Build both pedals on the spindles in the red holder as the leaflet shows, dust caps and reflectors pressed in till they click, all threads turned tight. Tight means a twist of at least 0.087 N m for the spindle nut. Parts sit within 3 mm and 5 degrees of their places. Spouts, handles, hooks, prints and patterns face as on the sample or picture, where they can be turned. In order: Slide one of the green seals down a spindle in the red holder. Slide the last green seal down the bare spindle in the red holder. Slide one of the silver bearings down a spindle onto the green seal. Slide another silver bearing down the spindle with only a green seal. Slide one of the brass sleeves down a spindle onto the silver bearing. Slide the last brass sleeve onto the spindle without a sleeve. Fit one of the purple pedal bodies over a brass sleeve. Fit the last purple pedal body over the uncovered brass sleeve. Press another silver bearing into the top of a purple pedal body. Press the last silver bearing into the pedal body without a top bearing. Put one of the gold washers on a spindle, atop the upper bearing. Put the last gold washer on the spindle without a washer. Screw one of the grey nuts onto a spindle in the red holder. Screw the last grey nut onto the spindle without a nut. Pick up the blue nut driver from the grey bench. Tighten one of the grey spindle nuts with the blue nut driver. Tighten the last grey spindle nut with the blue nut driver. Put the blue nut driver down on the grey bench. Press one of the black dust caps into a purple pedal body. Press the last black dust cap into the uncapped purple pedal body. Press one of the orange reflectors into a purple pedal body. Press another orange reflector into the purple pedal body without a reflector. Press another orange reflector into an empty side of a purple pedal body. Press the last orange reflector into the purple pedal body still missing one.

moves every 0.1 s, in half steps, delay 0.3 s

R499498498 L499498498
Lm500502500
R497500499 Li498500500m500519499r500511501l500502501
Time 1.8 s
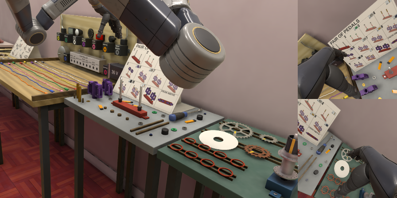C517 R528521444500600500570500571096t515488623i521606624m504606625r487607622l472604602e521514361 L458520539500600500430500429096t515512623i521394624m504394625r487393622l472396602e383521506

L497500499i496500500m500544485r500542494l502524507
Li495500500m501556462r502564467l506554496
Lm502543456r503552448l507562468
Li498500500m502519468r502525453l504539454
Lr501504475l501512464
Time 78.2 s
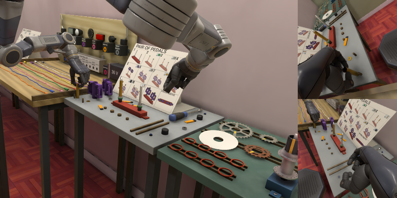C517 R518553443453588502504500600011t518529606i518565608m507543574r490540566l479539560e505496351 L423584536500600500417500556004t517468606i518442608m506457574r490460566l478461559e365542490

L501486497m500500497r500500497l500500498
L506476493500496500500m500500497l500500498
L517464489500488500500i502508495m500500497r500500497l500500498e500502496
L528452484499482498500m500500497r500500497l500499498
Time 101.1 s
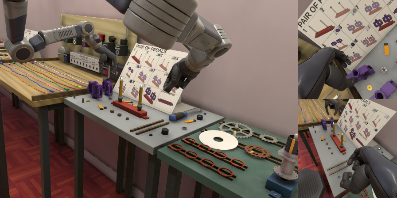C517 R519553443453588502504500600011t518529606i518565608m507543574r490540566l479539560e505496351 L454567560500600500414500449036t515479624i524428625m506428626r490460566l478461560e371539504

L497520499
L497530497
L497536499
L497534499
L497530499t500495500i500504500m500505500
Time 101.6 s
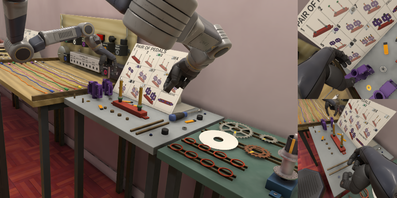C517 R519553443453588502504500600011t518529606i518565608m507543574r490540566l479539560e505496351 L454570559500600500414500450036t515479624i524428625m506428626r490460566l478461560e371540502

L497520499t500494500i500505500m500506500
L498510501i500505500m500506500
L498504501t500495500i500505500m500506500
Lt500496500i500505500m500506500
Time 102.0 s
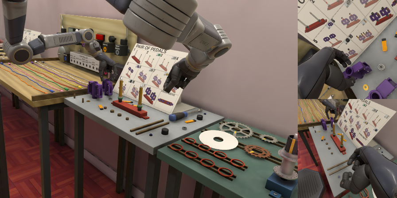C517 R519553443453588502504500600011t518529606i518565608m507543574r490540566l479539560e505496351 L454577559500600500414500450032t515477625i524430626m506430626r490460566l478461560e372541499

Lt500496500i500505500m500506500
Lt500501500i500506500m500500499
Lt501491498i500503499m500505498r500500499l501500499
Lt501482494i499506497m499508496r500500497l501500497
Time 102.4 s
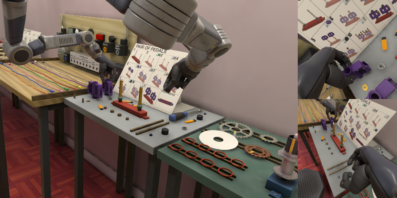C517 R519553443453588502504500600011t518529606i518565608m507543574r490540566l479539560e505496351 L454578559500600500414500450021t515472625i524436626m506436626r490460566l478461560e372541499

hold
L497496499t501484495r500500497
L499492498i499508498m500509497r500500497l501499497
L500482496t501485496r500500497
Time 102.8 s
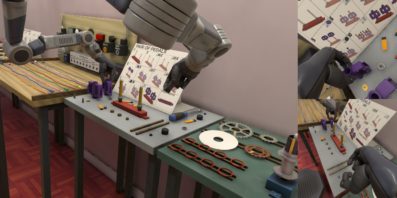C517 R519553443453588502504500600011t518529606i518565608m507543574r490540566l479539560e505496351 L454578559500600500414500450019t515471624i524437625m506437626r490460565l479461558e372541499

L501468493500498500500r500500497
L505450485500494500500r500500497l500500498
L510432477500492500500t501482495m500510496l500500498
L514416471500490500500t502480493i498509497m500511495r500499497l500500498e506488530
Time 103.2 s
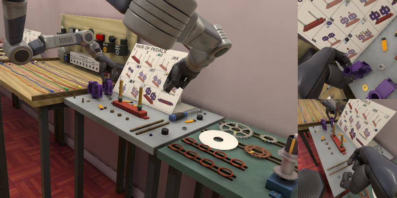C517 R519553443453588502504500600011t518529606i518565608m507543574r490540566l479539560e505496351 L454575559500600500414500449019t515471624i524437625m506437626r490460561l479460555e372540500

L518406465500490500500t502478493i498510497m499512495l500499498e508484542
L520406459500490500500m499512495e518480549
L523410456500488500500r499499499e526478552
L528424447500488500500l500499499
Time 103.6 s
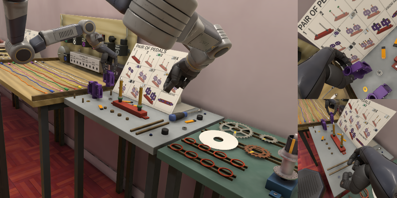C517 R519553443453588502504500600011t518529606i518565608m507543574r490540566l479539560e505496351 L457560554500600500417500444018t515471624i524438625m507437626r491460558l479460552e373538505

L533444439498488501500
L541468425498488501500r500499499
L545484415500488500500
L542494418500490500500
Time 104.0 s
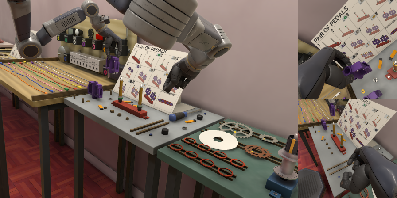C517 R518553443453588502504500600011t518529606i518565608m507543574r490540566l479539560e505496351 L463542543500600500423500437018t515471624i524438625m506437626r490459557l478459551e381534515

L536498429499490498500e545490505
L525500451
L516500470500496500500
L505500487
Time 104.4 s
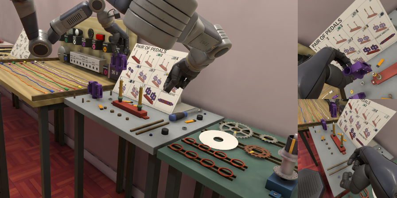C517 R519553443453588502504500600011t518529606i518565608m507543574r490540566l479539560e505496351 L473539526500600500428500430018t515471624i524438625m506437626r490458556l478458551e391533516

L498498496
hold
hold
hold
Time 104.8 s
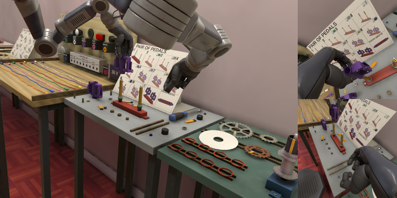C517 R519553443453588502504500600011t518529606i518565608m507543574r490540566l479539560e505496351 L476539520500600500430500428018t515471624i524438625m506437626r490458556l478458551e395532516

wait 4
L496502500502498499500t502475491i498512496m500513494r500499500
L495506498502496499500m500514494
L495510498503494501500t502474491
L497514497504494500500
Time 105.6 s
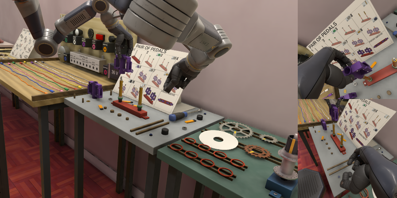C517 R519553443453588502504500600011t518529606i518565608m507543574r490540566l479539560e505496351 L476539520500600501431500428018t515471624i524438625m506437626r490458556l478458551e394532516

L497518497
L496520500
L496522502
L497522499
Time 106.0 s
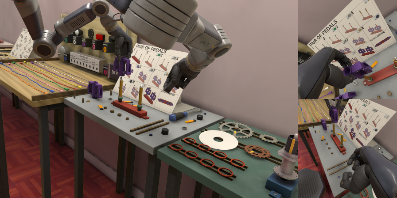C517 R519553443453588502504500600011t518529606i518565608m507543574r490540566l479539560e505496351 L476542519500600503433502425018t515471624i524438625m507437626r490457556l478458551e393534514

L497516499
L496508502t504474491
L498506501
L497504499
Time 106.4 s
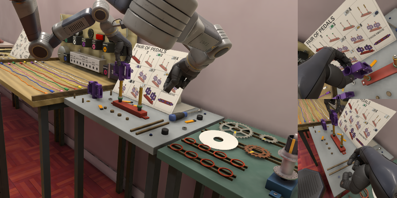C517 R519553443453588502504500600011t518529606i518565608m507543574r490540566l479539560e505496351 L476547519500600503433502425018t515471624i524438625m507437626r490457556l478458551e391536511

hold
L498498501
L496498502
hold
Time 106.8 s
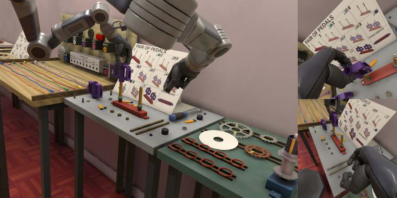C517 R519553443453588502504500600011t518529606i518565608m507543574r490540566l479539560e505496351 L476548519500600503433502425018t516471624i525438625m507437626r490457556l478458551e390536510

L495500498
hold
L497500499
L500498500
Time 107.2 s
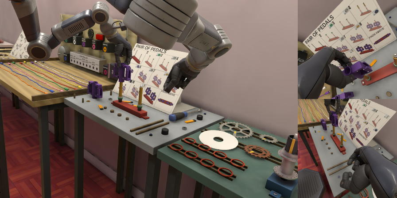C517 R519553443453588502504500600011t518529606i518565608m507543574r490540566l479539560e505496351 L476548520500600503433502425018t516470624i525438625m507437626r490457556l478458551e390536510

hold
L498500501
L496502502
L496502500
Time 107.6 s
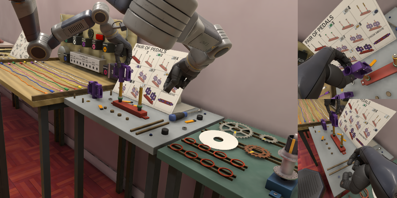C517 R519553443453588502504500600011t518529606i518565608m507543574r490540566l479539560e505496351 L476548519500600503433502425018t516470624i525438625m507437626r490457556l478458551e391536510

hold
hold
hold
L497506499
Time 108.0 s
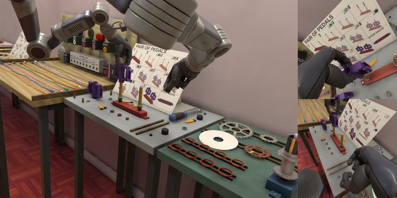C517 R519553443453588502504500600011t518529606i518565608m507543574r490540566l479539560e505496351 L476549519500600503433502425018t516470624i525438625m507437626r490457556l478458551e390536510

L497516499
L496530500
L496542502e482510483
L498548501
L497548499
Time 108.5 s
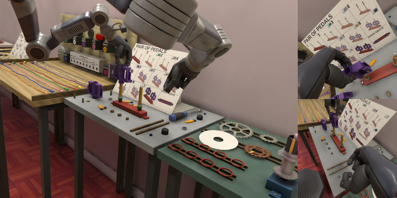C517 R519553443453588502504500600011t518529606i518565608m507543574r490540566l479539560e505496351 L476551519500600503433502426018t516470624i525438625m507437626r490457556l478458551e388538508

L497540499
L496530502
L496520500
L497516499
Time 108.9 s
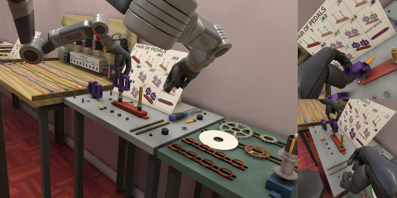C517 R519553443453588502504500600011t518529606i518565608m507543574r490540566l479539560e505496351 L476562519499600503433502425018t516470624i525438625m507437626r490457556l478458551e384540503

L498512501
L496514500
L496516500
L497516499
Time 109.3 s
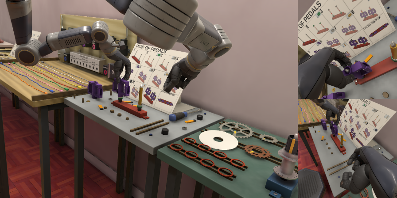C517 R519553443453588502504500600011t518529606i518565608m507543574r490540566l479539560e505496351 L476566519500600503433502425018t516470624i525438625m507437626r490457556l478458551e383541500

L497516499
hold
hold
L496506500t503480494i498509497m499510496
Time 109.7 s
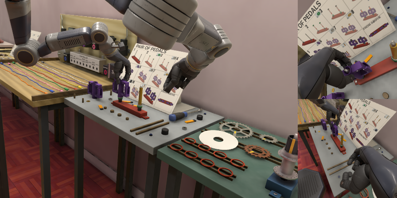C517 R519553443453588502504500600011t518529606i518565608m507543574r490540566l479539560e505497351 L476567520500600503433503425018t516471624i524438625m507437626r490457556l478458551e383541500

L496500500t501493498i499503499m499504499
Lt500501500i500499500m500499500
L497500499t500502500i500498500m500498500
L497494497t500503500i500497500m501497500
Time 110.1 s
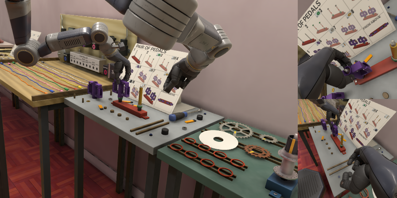C517 R519553443453588502504500600011t518529606i518565608m507543574r490540566l479539560e505497351 L476567520500600503433502425018t516471625i524438625m507437626r490457556l478458551e383541500

L496484500t500499500i500499500m500499500
L489472505t500504500i500495500m500495500r500500501l500500501
L480466510t500502500r500500503l500501501e497494514
L463468521t499505500i499493500m499494500r500501504l500502505e481498501
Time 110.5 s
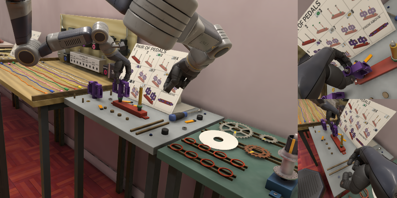C517 R519553443453588502504500600011t518529606i518565608m507543574r490540566l479539560e505497351 L476565520500600503433502425024t516474625i525435625m507434626r490457556l478458551e383541501

L446474533498502501500l500501503
L429488544498504501500r500503504l501501506
L420500552498504501500r500502504
L416512554497504499500l501501504
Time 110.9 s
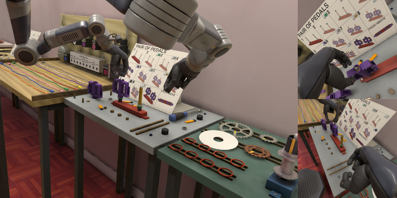C517 R519553443453588502504500600011t518529606i518565608m507543574r490540566l479539560e505496351 L469559524500600502433502426034t515478625i524429625m507429626r490458560l478460554e379541499

L420522552r500500502l500500502
L428528547500502500500r500500502
L441530539r500500502
L456526529501502502500
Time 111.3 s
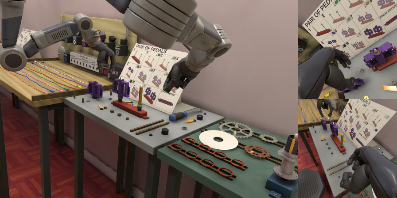C517 R518553443453588502504500600011t518529606i518565608m507543574r490540566l479539560e505496351 L452561535501600500431501428036t515479625i524428625m506428626r490460564l479461559e376545476

L470518517
L483508507
hold
L497500499500500500500
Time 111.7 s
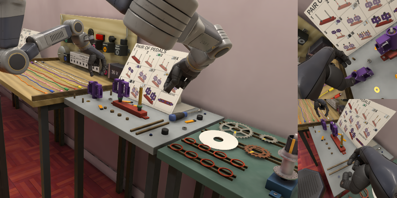C517 R519553443453588502504500600011t518529606i518565608m507543574r490540566l479539560e505496351 L442566542500600500430500429036t515479625i524428625m506428626r490460566l479461559e383544465

hold
hold
L498508501
L496520500
L496530500
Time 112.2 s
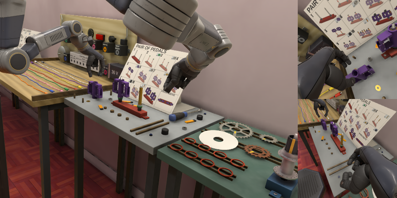C517 R519553443453588502504500600011t518529606i518565608m507543574r490540566l479539560e505496351 L442567542500600500430500429036t515479625i524428625m506428626r490460566l479461559e384544464

L497536499
L497534499500502500500
L497530499t500495500i500504500m500505499e514496486
L497520499t500494500i500505500m500506499
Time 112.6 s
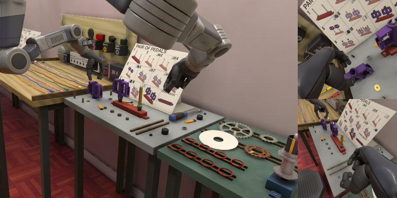C517 R519553443453588502504500600011t518529606i518565608m507543574r490540566l479539560e505496351 L442573542500600500430500429036t515479625i524428625m506428626r490460566l479461559e386543460

L498510501i500505500m500506500
L498504501t500495500i500505500m500505500
L497502499t500495500i500505500m500505500
Lt500495500i500505500m500505500
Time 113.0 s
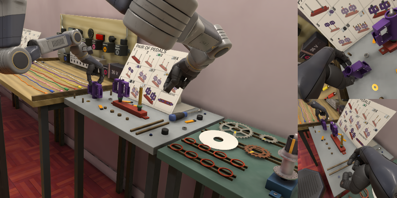C517 R519553443453588502504500600011t518529606i518565608m507543574r490540566l479539560e505496351 L442578542500600500429500429026t515474625i524432625m506433625r490460566l479461559e388543458

Lt500499500i500501500m500501500
Lt501491497i499503499m500504498r500500499
Lt501483494i499507497m500507496r500500497l500500497
Lt502477492i499510496m499510495l501500497
L498496501t502479493i499510497r500500497
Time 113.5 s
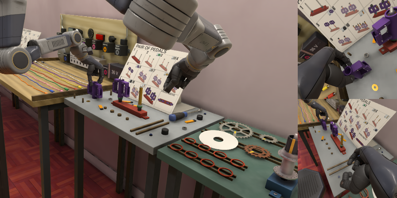C517 R519553443453588502504500600011t518529606i518565608m507543574r490540566l479539560e505496351 L442578542500600500429500429021t515472625i524436626m506436626r490460566l479461559e388543457

L498492501i498511497m499510496r500500497l501499498
L496486500l501500498
L497478499r500500497l500500498
L503466497r500500497l500500498
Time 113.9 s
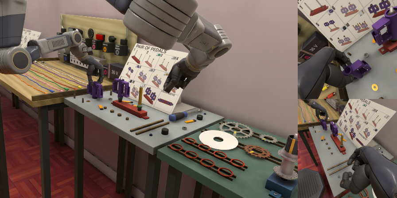C517 R519553443453588502504500600011t518529606i518565608m507543574r490540566l479539560e505496351 L442578542500600500429500429018t515470624i524436625m506437625r490460562l479461556e388543458

L508452493
L517440484t501479493r500499498l500499498
L527430476
L537422468
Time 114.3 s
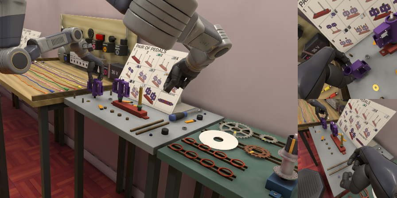C517 R519553443453588502504500600011t518529606i518565608m507543574r490540566l479539560e505496351 L442572541500600500429500429018t515470624i523436625m505437625r491460559l479460554e386544461

L541418464r499499499l500499499
L543418463
L549418462497498499500
L554426458r500499499l500499499
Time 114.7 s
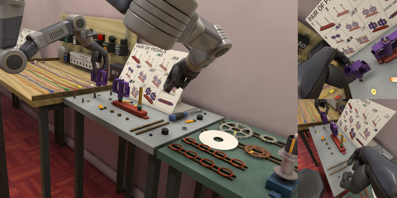C517 R519553443453588502504500600011t518529606i518565608m507543574r490540566l479539560e505496351 L449556536499600501429500429018t515470624i523436625m505437625r491459558l479459552e373544487

L560438452
L566458445
L571476441
L574492437e580470521
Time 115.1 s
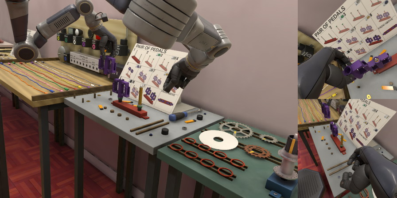C517 R519553443453588502504500600011t518529606i518565608m507543574r490540566l479539560e505496351 L461540527499600500430500429018t515470624i523436625m505437625r490458557l478458551e383535513

L578502436e580472511
L579508435501500497500e579476498
L578510438e577478488
L570510443e567478484
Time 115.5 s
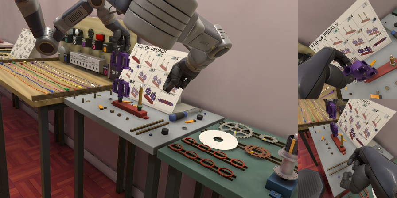C517 R519553443453588502504500600011t518529606i518565608m507543574r490540566l479539560e505496351 L477535514499600500430499429018t515470624i523436625m505437625r490458556l478458551e401528519

L556508451e555480482
L538506465
L522504480
L510500492
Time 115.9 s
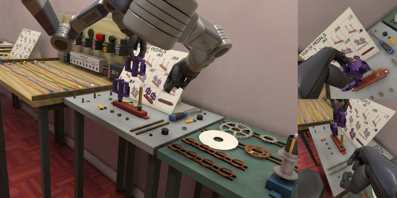C517 R519553443453588502504500600011t518529606i518565608m507543574r490540566l479539560e505496351 L494538501500600500430500428018t515470624i523436625m505437625r490458556l478458551e416523515

hold
hold
hold
L496504500499502498500t502477492i498513496m500510496r500499499
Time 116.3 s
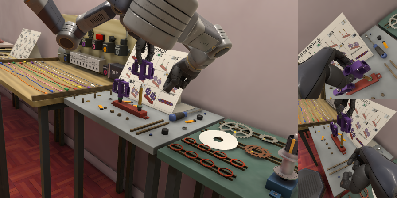C517 R519553443453588502504500600011t518529606i518565608m507543574r490540566l479539560e505496351 L499539497500600500430500429018t515470624i523436625m505437625r490458556l478458551e420522514

L496508500497506499500t502476491m500511496
L494514502497508497500
L494518502498508496500
L494518502499506498500
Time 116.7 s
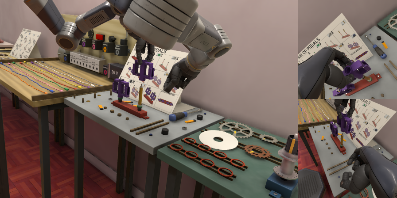C517 R519553443453588502504500600011t518529606i518565608m507543574r490540566l479539560e505496351 L499540497501600499429500430018t515470624i523436625m506437625r490457556l478458551e418523514

L496520500
L497522499
L497520499
L496514500
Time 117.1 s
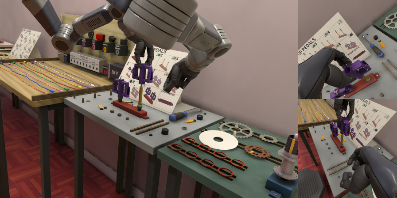C517 R519553443453588502504500600011t518529606i518565608m507543574r490540566l479539560e505496351 L499544497502600498426500433018t515469624i523436625m506437625r490457555l478458551e414526514

L498508501
L498506501
L496504500
L496502500
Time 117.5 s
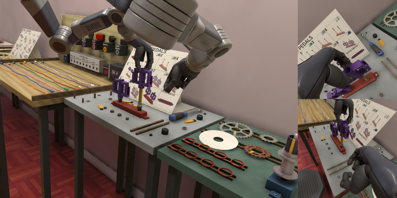C517 R519553443453588502504500600011t518529606i518565608m507543574r490540566l479539560e505496351 L499548497502600498426500433018t515469624i523436625m506437625r490457555l478458551e413528513

hold
hold
hold
hold
hold
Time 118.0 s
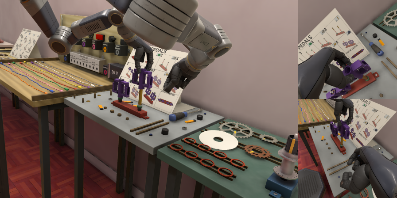C517 R519553443453588502504500600011t518529606i518565608m507543574r490540566l479539560e505496351 L499548497502600498426500433018t515469624i523436625m506437625r490457555l478458551e412528513

L497502497
L497502499
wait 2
L496504502
L496506500
hold
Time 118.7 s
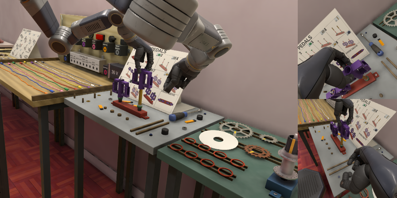C517 R519553443453588502504500600011t518529606i518565608m507543574r490540566l479539560e505496351 L499548497502600498426501433018t515469624i523436625m506437625r490457555l478458551e412528513

Lt501477492i498514495
hold
hold
L496502502
